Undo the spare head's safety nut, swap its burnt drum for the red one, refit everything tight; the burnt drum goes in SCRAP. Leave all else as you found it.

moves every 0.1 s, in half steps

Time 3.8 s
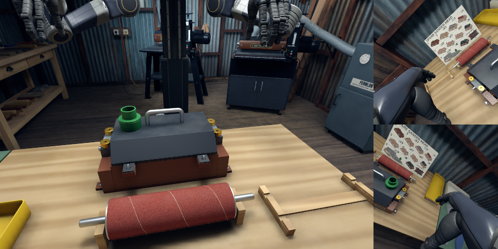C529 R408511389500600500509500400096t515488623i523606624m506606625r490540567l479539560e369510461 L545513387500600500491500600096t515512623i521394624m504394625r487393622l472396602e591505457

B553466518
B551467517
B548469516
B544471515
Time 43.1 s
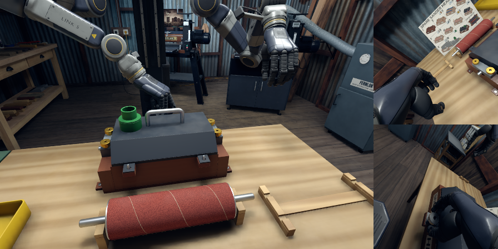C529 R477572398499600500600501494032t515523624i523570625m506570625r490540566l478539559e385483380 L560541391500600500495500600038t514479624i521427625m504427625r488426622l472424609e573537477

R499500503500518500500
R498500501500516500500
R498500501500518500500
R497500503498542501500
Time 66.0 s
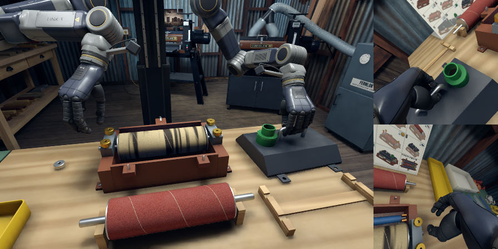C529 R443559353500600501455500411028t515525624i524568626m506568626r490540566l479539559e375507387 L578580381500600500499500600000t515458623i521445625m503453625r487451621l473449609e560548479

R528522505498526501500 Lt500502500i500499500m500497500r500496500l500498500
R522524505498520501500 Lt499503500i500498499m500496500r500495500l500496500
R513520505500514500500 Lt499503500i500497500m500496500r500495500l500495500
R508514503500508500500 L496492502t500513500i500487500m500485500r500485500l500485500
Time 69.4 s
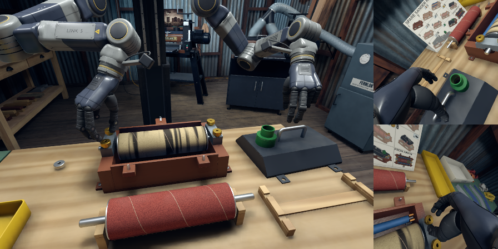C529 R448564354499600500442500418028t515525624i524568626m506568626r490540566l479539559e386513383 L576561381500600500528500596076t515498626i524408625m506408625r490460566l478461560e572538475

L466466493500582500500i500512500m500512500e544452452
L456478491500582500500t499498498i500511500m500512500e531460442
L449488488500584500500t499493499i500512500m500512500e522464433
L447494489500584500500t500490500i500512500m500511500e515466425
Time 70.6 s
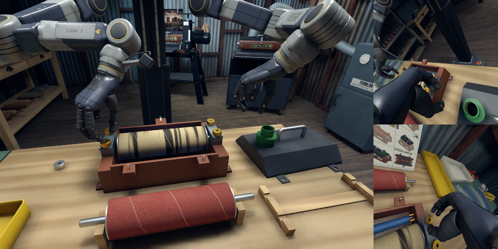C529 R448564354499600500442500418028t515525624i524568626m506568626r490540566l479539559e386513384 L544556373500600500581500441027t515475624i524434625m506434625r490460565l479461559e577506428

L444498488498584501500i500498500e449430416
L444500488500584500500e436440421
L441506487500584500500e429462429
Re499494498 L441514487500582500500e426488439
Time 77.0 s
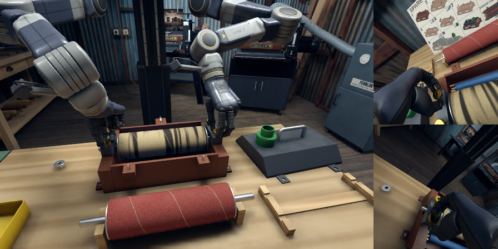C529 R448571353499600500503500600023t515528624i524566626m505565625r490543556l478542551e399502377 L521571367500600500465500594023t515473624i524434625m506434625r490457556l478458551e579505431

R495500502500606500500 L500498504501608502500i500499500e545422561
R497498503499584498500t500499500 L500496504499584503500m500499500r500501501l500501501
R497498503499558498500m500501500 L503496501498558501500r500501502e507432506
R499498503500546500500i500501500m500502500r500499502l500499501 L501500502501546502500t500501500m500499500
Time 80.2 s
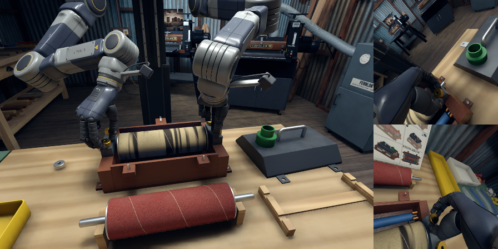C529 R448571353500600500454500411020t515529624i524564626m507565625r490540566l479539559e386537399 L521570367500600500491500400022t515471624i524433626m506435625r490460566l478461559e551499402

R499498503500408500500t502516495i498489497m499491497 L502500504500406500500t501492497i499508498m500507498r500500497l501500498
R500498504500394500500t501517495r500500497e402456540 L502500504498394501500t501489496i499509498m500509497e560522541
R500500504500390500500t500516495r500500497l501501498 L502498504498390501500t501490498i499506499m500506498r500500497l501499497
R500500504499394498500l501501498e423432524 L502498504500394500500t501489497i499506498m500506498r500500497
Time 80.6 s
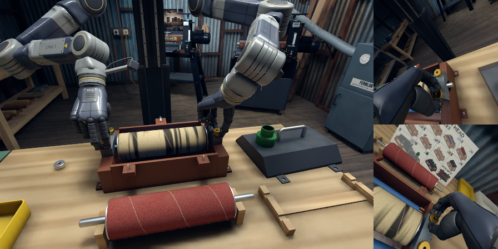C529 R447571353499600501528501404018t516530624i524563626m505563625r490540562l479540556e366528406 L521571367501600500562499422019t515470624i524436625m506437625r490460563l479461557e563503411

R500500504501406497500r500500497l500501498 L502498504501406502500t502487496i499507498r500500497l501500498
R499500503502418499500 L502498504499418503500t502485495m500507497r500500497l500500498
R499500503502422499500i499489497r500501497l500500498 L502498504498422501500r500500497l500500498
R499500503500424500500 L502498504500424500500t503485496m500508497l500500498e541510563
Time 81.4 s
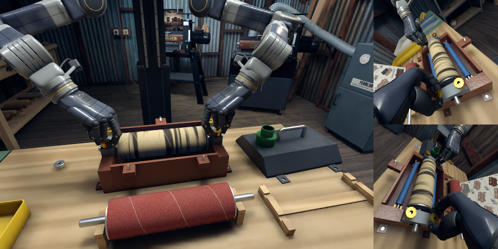C529 R447571353500600501600500497017t516531624i525563626m505563625r490541557l478542552e362513400 L522571367500600501593500537018t515469624i524436625m506437625r490459557l478459552e584508441

R501498502499422498500 L500498504499426498500
R501500502500434500500 L497498503500436500500e514456511
R499498503500440500500t499515495i498490497r500502499 L497498503500440500500i498508498r499499499l500500499e509446496
R498498501500440500500 L498500505500440500500t502490498i499505499m500505498
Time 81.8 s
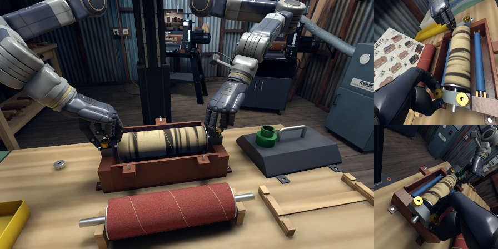C529 R447570353500600501587500549018t515530624i524562626m505563625r490542556l478542551e372512391 L522571367500600501563499578018t515470624i524436625m506437625r490458556l478458551e587499445

R500500500498440501500e554482460 L496500506500440500500t502489497i499506499m500506498r500498499
R501500502498438501500 L495500504500438500500t503487496i499507498m499507497
R498498501500436500500 L497500503500434500500t503485496m499508497r500499500
R500500500500420500500e579478460 L497500503500420500500
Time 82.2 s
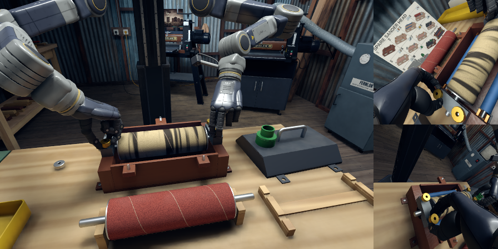C529 R447570353500600501555499583018t515530624i524562626m505563625r490543556l478542551e384509383 L522571367500600500521500598018t515470624i524437625m506437625r490457556l478458551e586506445

R501500502498402501500 L496498502500400500500i498507498
R501498502498394501500e591472468 L496498500500390500500e435574428
R501500502500392500500 L496500500502390499500
R501500502500400500500 L496500502502400499500e421548422
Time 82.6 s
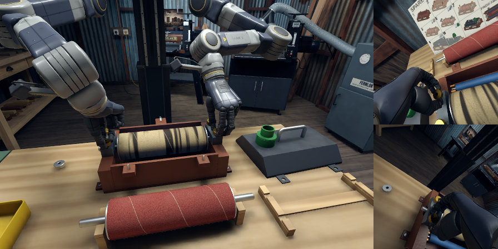C529 R448570353500600500481500598018t515530624i524562626m506563625r490543556l478542551e402504376 L521571367499600500446500584018t514470624i523437625m505438625r490457556l478458551e573523433

R501498502498414501500e544480491 L496500502501414497500t505484495
R501498502498450501500 L497500503501448497500
R501500502t500513496i498492497m501495498 Lt504487496i499505498m500505498
Rt500505499i499497499m500498499 L498500501502500499500t501495499i500502499m500502499
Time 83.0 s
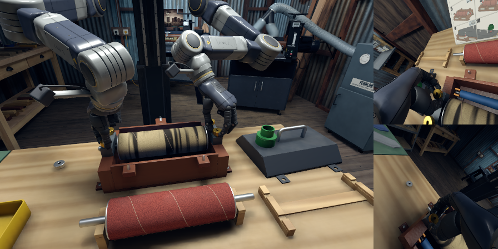C529 R448570353499600500445499583018t515530624i524562626m506563625r490543556l478542551e408501375 L521571367500600499417501556018t515470624i523436625m505437625r490457556l478458551e564527425

R501500502499504498500t500499500i500501500m500501500 L498500501502504499500t499501500i500500499m500499500
Rt500498500i500502500m499502500 Lt499503500i500499500m500498500
Rt500497500i500502500m500503500 Lt500503500i500497500m500497500
Rt500497500i500502500 Lt500503500m500497500
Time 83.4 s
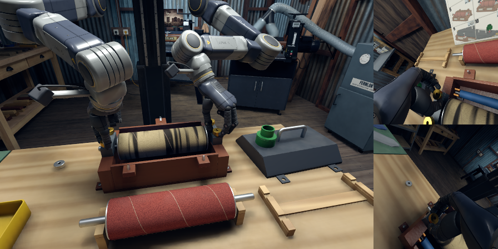C529 R448570353500600500446500584023t515528624i525565626m505566625r490543556l478542551e407501375 L521571367500600499418501557023t514473624i523435625m505435625r490457556l478458551e564527425

Rt500499500
Ri500501500 Li500499500r500501502l500501501
Lt501501500i500499500m501499500r500503503l500501504
Lr500503505l501502506
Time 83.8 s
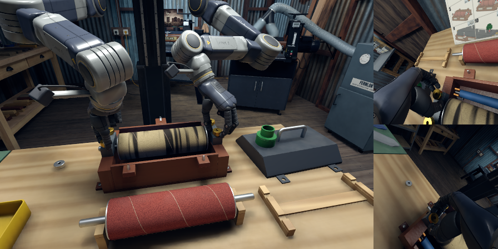C529 R448571353500600500446500584025t515527624i525567626m506567625r490543556l478542551e407501375 L521571367500600500418500557028t514475624i523432625m506433625r490459558l478459553e564527425

Ri500502500m500501500r500498504l500499503 L500500504t501500500m501499500r500501506l501500504
Rt500499500r500499503 Lr500500505l500500503
Ri499501499r500498507l501498506 Lr500501503l500500502
Rr500500504 Lr500500502
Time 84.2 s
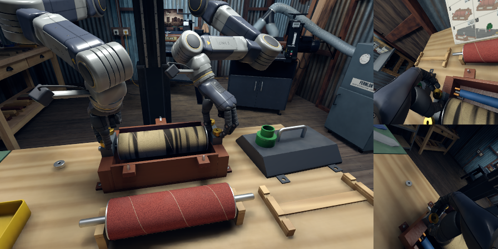C529 R448571353500600500446500584027t515526624i524568625m506568625r490541561l478540556e407501375 L521571367500600500418500557028t515475624i524432625m506432625r490460564l478460557e564527425

Rr500500504l500500503 Lr500500502l501500501
R499498503498516501500r500500502l500500502 L499498503500516500500l501500501
R499498503498548501500r500500502e487508501 L499498503500550500500
R497500503500578500500 L501498502500578500500l500501501e562464551
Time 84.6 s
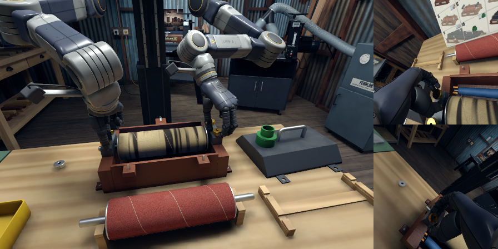C529 R448571353499600499468500595027t515526624i524568625m506568625r490541564l478539558e406502376 L521571367500600500435500576028t515475624i524432625m506432625r490460566l479460559e568525428

R496498502500596500500r500499501l501500501 L502498504500596500500
R496498502500606500500r500499501e430524520 L500498504500606500500e570440574
R497500503500608500500 L500498504500610500500
R497498503499598498500e416522533 L499498503500600500500
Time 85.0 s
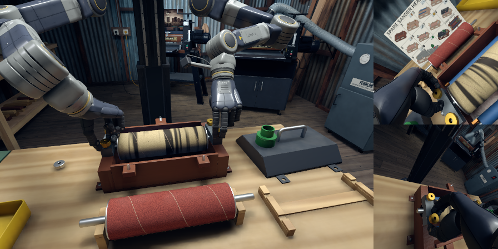C529 R447571353499600500545500589027t515526624i524568625m506567625r490540565l479539559e390507380 L522571368501600501508499600028t515475624i523432625m506432625r490460566l478461559e583513443

R499498503501580497500m501501500r500500501 L501498502501580502500
R499498503502566499500 L500498500501568502500
R499500503500562500500m500501500 L502498499499562503500
R499500503498560501500e450512536 L502498499498560501500
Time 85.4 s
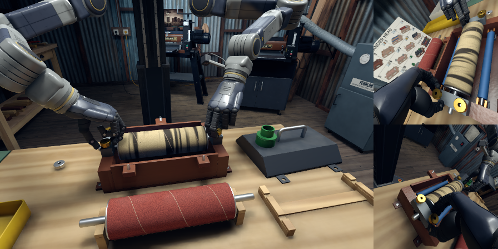C529 R448571353499600501583500555028t515526624i524568625m506568625r490540566l479539559e376512388 L522571368501600501556499583028t515475624i523432625m506432625r490460566l478461559e587497444

R497498503500558500500 L502496499500558500500
R497498503500558500500e457506535 L500496500500558500500
R499500503500562500500 L497500503500564500500e490554492
R499500503500574500500 L497500503500576500500
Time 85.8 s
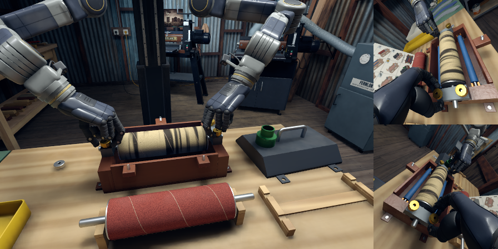C529 R447571353499600501599501511028t515526624i524568625m506569625r490540566l479539559e366513396 L522571367501600500588499548028t515475624i524432625m506432625r490460566l478461559e586501442

R499500503500584500500e455488540 L499498503501586502500
R499498503500586500500 L498498501500586500500
R500498504500582500500e480514533 L498498501500584500500e462504430
R502500505500580500500e501572541 L500500500500582500500
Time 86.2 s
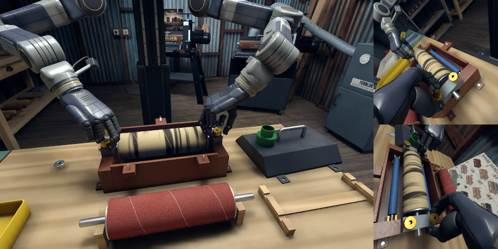C529 R447571354500600501587501450028t515526624i524568625m506569625r490540566l479539559e358512404 L522571367500600500599500486028t515475624i524432625m506432625r490460566l478461559e579506430

R502500504500584500500e522600543 L500500500499584498500
R501498502498586501500 L501500502499586498500
R500498500498594501500 L501498502500592500500e434486427
R500498500500602500500i500501500 L499498503500600500500m500501500
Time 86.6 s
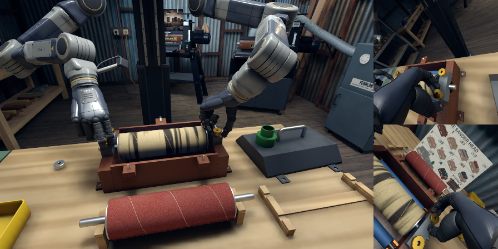C529 R448570354501600501536500407028t515526624i524568625m506569625r490540566l479539559e365530411 L522570367500600499568499426028t515475624i524432625m506432625r490460566l478461559e567504415

R500500500501608502500t500503500i500497500m500495500 L499500503499606498500t500495500i500504500m500505500e427478434
R499502503502610504500 L498500501499608498500
R499500503501604502500m500495500 L500498500501602497500i500504500m500505500e436478456
R502500504501592502500t500503501i500497501m500501500 L501498502501590497500t499500500i500499500m500501500
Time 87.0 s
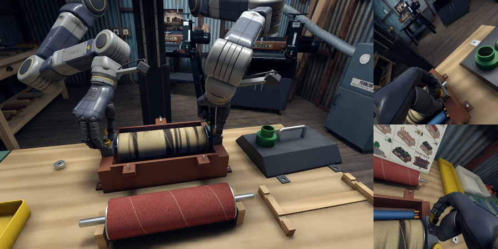C529 R448570353502600500459501409022t515528624i524565625m506565626r490540566l479539559e384541404 L521570367500600500496500400022t515471624i524434626m506436626r490460566l478461559e553499403

R501502506500542504500t500498501i500497501m500501500 L502498504499540498500t500494499i499504499m500503499r500500499
R501502506502472504500i500496500e475494503 L503500503500470500500t501488496i499507498m500506497r500500497l501500497
R499502503501422502500t501504499i500498499m500497499 L501500502498422501500t502484495i499509498m500508496e531516519
R497500503501400502500t501511497i499495498m500494498r500500498l500500498 L501500502498400501500i499507498r500500497
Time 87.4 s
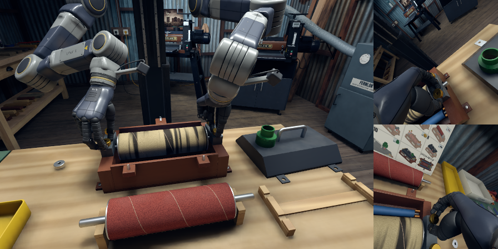C529 R448571353501600500485500401021t515529624i524564626m506565625r490540566l479539559e382540405 L521570367501600499522499402019t514469624i524435625m506436625r490460563l479461557e554500404

R498498505501392502500t501517495i499493497m500492497r500500497e405460538 L502498504498392501500t503485496i499508498m499509497r500500497l501499498e563520546
R500498504500390500500t500516495i498491497m500492497l501500497 L502498505501388502500l501499498
R499500503502396499500r500500497e426434511 L502498505501394502500r500500497l500499498e570518567
R499500503501404497500m500491497r500500497l501501498 L502498504498402501500t503484495r500500497l500500498
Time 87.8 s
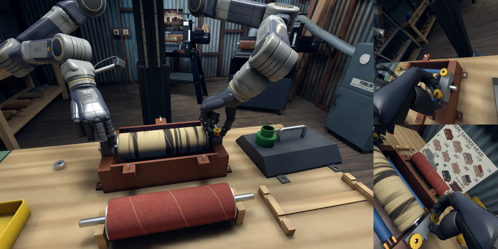C529 R447571354499600501560501420018t515531624i523564625m506564625r490540562l479539556e364530411 L522570367501600500585499447018t514469624i524436625m505437625r490460560l479460554e569504416

R499498503501410497500r500500497l500500498 L502498504498408501500e557516573
R498498501500414500500r500500497l500500498 L500498504499412503500r500499498l500499498e551510574
R498500501500416500500 L500498504499414503500
R498498501502414499500r500501497l500501498 L500498504498412501500e540498570
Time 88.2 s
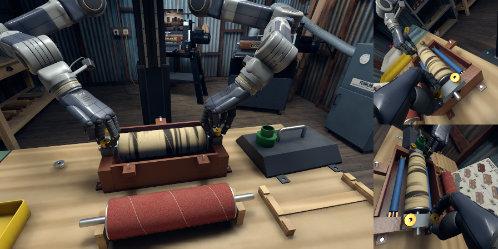C529 R447571353499600501596501472018t515531624i523564625m506564625r490540559l479540554e360518406 L522570367501600500599499510018t514469624i524436625m505437625r490459558l478459552e580506432

R500498500502408499500 L500498504498406501500r500499499l500499499
R500498500501412497500 L500498504499410503500e531448545
R500498500501432497500r499501498l500501498 L498498505499432503500e520422515
R501498502500452500500t500511497i500493498m500493497 L497498503501450502500r499499499e504420489
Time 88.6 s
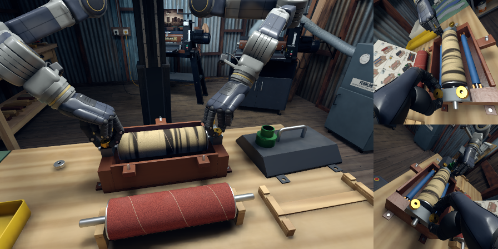C529 R447571353500600501596500529018t515531624i523564625m506564625r490542557l478541551e368517396 L522570367501600500578499562018t514469624i524436625m505437625r490459557l478458551e586496441

R501498502500460500500t500509498m500494498 L497498503500458500500e496422482
R499498503500462500500i499494499r500502499 L497498503498460501500t503485496r499499499e486424473
R499498503500462500500t500510497 L498498505498460501500t503489497i499506498m501506497r500499499
R498498501500460500500t500511497 L496498506501460502500t502490497m501505498
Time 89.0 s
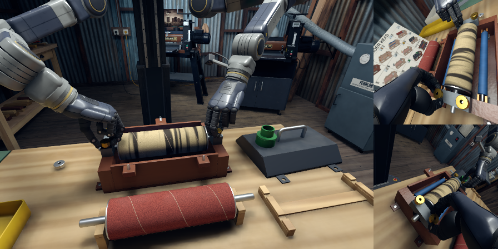C529 R447570353500600501583500556019t515530624i524563626m506564625r490543556l478541551e374515391 L522570367501600500556499583019t515469624i524435625m506436625r490457556l478458551e584479436

R498498501500458500500 L496500506501460502500t502488496i499507498m500507497
R501498502498458501500 L495498504501458502500t503486496m500508497
R501498502498458501500t501512497i499493498e542482472 L495498504500456500500t503484496i498508498m500509497
R501500502500458500500t501514496i499492497m499493497 L495498504500456500500
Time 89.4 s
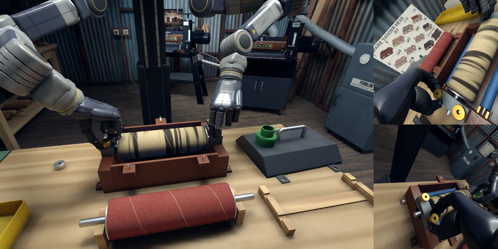C529 R447570353500600500561500580019t516530624i524564626m506564625r490543556l478541551e382513385 L522570367501600500528499596018t514469624i524435625m507436626r490457556l478458551e585486438

R499500503500444500500t500516495m499492497 L495500504500440500500t504485495
R499500503500416500500e578472463 L495500502500414500500m499509496e479586472
R501500502500398500500 L496498502498396501500
R501498502500392500500 L496498502498390501500e440572426
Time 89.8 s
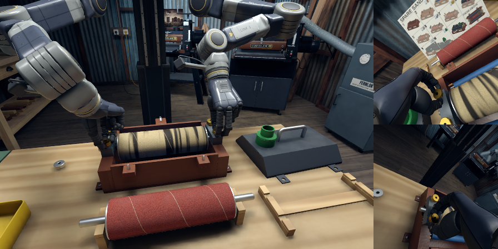C529 R448571353500600500500500600018t515530624i524563625m506563625r490543556l478541551e397508379 L522570367500600500463500593018t515469624i523436625m506437625r490457556l478458551e581503433

R501498502500396500500 L496498502500394500500
R501498502500406500500e554466484 L496498502500406500500e431548435
R501498502500452500500t500508498i499496499m500496499e527466492 Lt502492498i500504499m500504499
R499500503498522501500t500499500i500499500m500499500 L496498502502520499500t501500500i500499500m501500500
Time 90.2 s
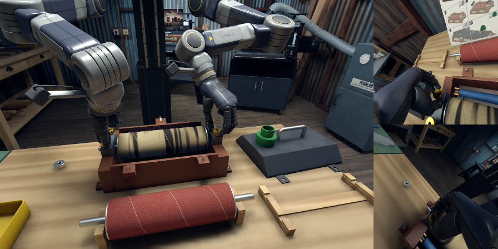C529 R448570353500600500454500589019t515530624i524564625m506564625r490543556l478541551e407501375 L521570367500600499424500565019t514470624i523436625m506437625r490457556l478458551e570512421

R499500503498574501500t500498500i500501500m500501500e471510504 L499498503502572499500t501501500i500498500m500499500
R499500503500598500500t500497500i500502500m500502500 L499498503502598499500t500502500i500497500m500497500e565450565
R496500502500606500500t500498500i500503500m500503500 L499498503502606499500t500502500i500497500e563436572
R496500502499608498500 L498500505500608500500i500499500
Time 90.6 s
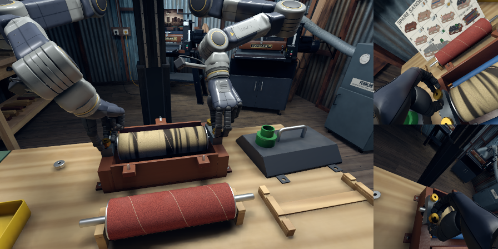C529 R448571353499600500526500597024t515527624i524567625m506566626r490543556l478541551e396505378 L521570367501600501488499599025t515473624i523433625m506434625r490457556l478458551e581502433

R497498503499594498500t500499500r500499502l500499501 L500498504501594502500m500499500e530422541
R497498503500568500500t500499500m500502500r500498504l500499504 L502496504501568502500m500498500r500501502l500501501
R499498503500550500500r500498504 L501498502499550503500
R499500503500544500500t500499500i500501500r500499504l500500502e462508522 L498500501499546503500l500500501e490432483
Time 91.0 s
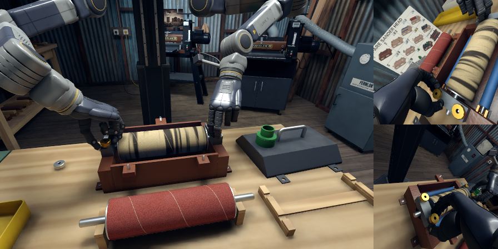C529 R447570353499600500570500572026t515526624i524567625m506568625r490541560l478540554e381510385 L521570368501600501538499593026t515473624i523433625m506432625r490458557l478459552e586487439

R499500503500544500500r500500504l501498503 L498498501501544502500t500501500r500500501l501500501e481428473
R497498503500542500500m501500500l501498503 L500496500500542500500r500500501l501500501
R497498503499540498500r500500503l501499503 L500498500497538499500i500499500r500500502l501502502
R499498503499538498500 L500498500500536500500l500502503
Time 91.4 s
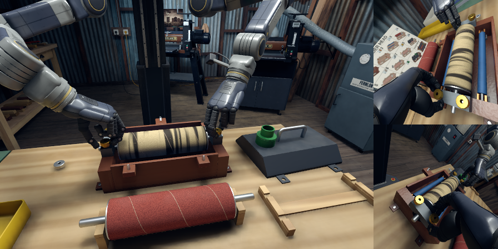C529 R447570353500600501589500546027t515526624i524568625m506568625r490541564l479539557e373511390 L522570367501600500564499577027t515474624i523432625m506432625r490458559l479460554e583476435

R499500503500536500500r500500502l500500502e474502520 L499500503501538502500r500500502l500501502
R502500504500536500500 L500500504500540500500t500501500r500500502l500500502
R501498502500538500500r500499501 L501498502500540500500
R499500503500554500500r500499501e466500531 L498498501500556500500r500500502l500500502e494558492
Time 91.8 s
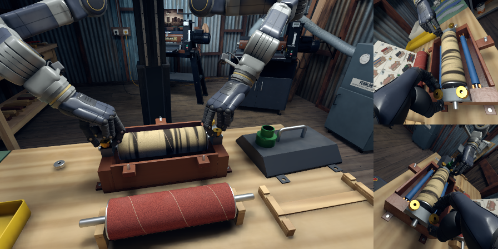C529 R448570353500600501598500517027t515526624i524568625m507568625r490541565l478539559e367512395 L522570367501600500584499554028t515475624i523432625m506432625r490458561l478460556e586490439

R496500502498576501500 L498500501500578500500m501500500r500500502
R497500503498584501500 L498498501500586500500r500500502l500500502e472540453
R500498504500578500500 L499498503500578500500r500500502
R502498504502572499500e483492516 L499500503499572498500r500500502l501500502
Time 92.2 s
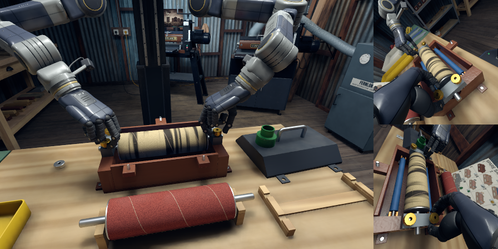C529 R447571353499600501591501459027t515526624i524568625m507568625r490540566l478539559e358509402 L521570367500600500600500496028t515475624i523432625m507432625r490459564l478461558e581499431

R502498504500572500500 L501500502499572498500
R502500504500572500500 L501498502500572500500r500501501e454498437
R501498502500572500500 L499500503500572500500r500501501
R501498502500580500500 L498500501499578498500
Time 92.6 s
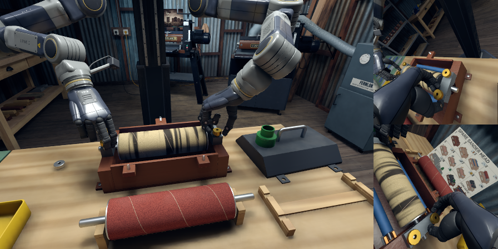C529 R447571354500600502557501418027t515526624i524568625m507568625r490540566l478539559e358514405 L522570367500600499583500444028t515475624i523432625m507432625r490459565l479461559e572500418

R500498500498594501500 L498500501499592498500e430486433
R500498500498606501500 L501498502499604498500
R500498500498610501500 L501498502501608497500e424484444
R501500502501606502500 L499500503501604497500
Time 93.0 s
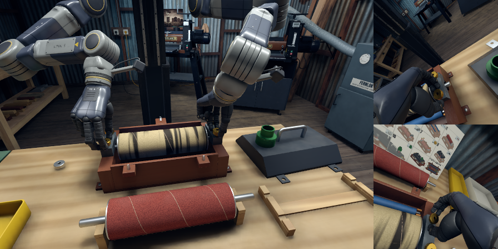C529 R448570353502600500482500402027t515526624i524568625m507568625r490540566l478539559e373529400 L521570367500600499520499402028t515475624i523432625m507432625r490459566l479461559e557497405

R501500502501596502500e599532462 L498498501500594500500e448482468
R502500504501574502500t500504500i500495500m500495500 L499498503500572500500t500496500i500504500m500505500
R500500504501536502500 L500498504500536500500
Rt500504500i500495500m500495500 L500500504500508500500t500496500i500504500m500506500
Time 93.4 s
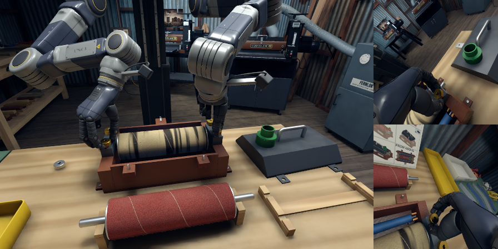C529 R448570353501600500442501418022t515529624i524565626m507566626r490540566l478539559e388534395 L521570367500600500477499403022t515472624i523434625m507435626r490459566l479461559e550494401

R499500503501498502500t500504500i499500499m500500499 Lt500496500i500499500m500500499
Rt500504499i499496499m500496498 Lt500499500i500501500m500502499
Rt501510497i499493498m499493497r500500497l501501498 Lt501492498i500505499m499505498r500500499l500500499
Rt501516495i499490498m499490497 Lt501487496i499509498m499509497r500500497l500500497
Rr500500497l501501497 Lt501485495i499509497m499510496l501500497
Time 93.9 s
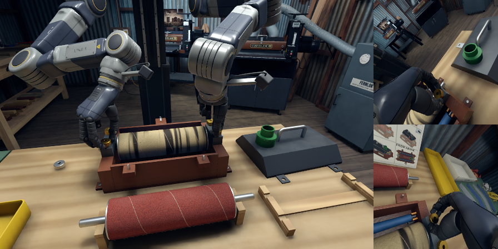C529 R448570353501600500443501418019t515530624i524564625m506564625r490540564l479539558e388534395 L521570367500600499478499403019t515470624i524435625m506436625r490459564l479461558e550494401

Ri498491497r500500497 Lt502484495i499509497r500500497e497512499
Rr500500497l500500498 Lr500500497l501499498e502524504
R500500504500494500500r500500497l500500498 L499498503500494500500m500509497l500500498
R500500504500466500500t501516495r500500497l500500498 L501498502500464500500r500500497l500500498
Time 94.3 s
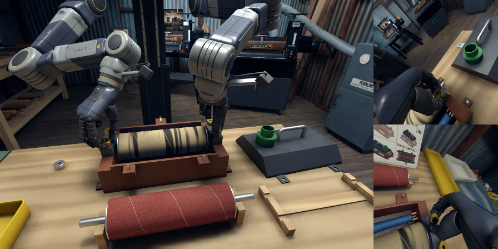C529 R448570353501600500445500417018t515530624i524564625m506563625r490540560l479540555e388534395 L521570367500600500479500402018t515469624i524436625m506437625r490460561l479460555e551497402

R499500503500432500500e432476520 L501498502500432500500l500500498
R499500503500408500500r500501497l500501498 L501498502497410499500r500499497l500499498
R499500503500396500500e402454540 L501500502498396501500e555520539
R499500503499392498500 L502500504500392500500l500499498
